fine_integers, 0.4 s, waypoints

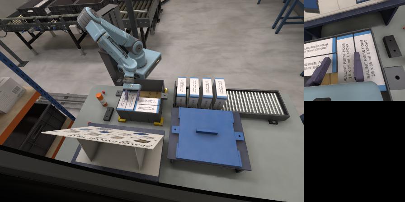R 307 -435 144, 29 -77 -57, -93 -36 2, 61. Base. Camera 773 -769 813, -38 46 -80, 85 51 -12
30662,-43518,14389,19826,-13399,10176,6116,0,0,0

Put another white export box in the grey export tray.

43197,-34785,18758,19824,-13400,10177,6116,13,2,0
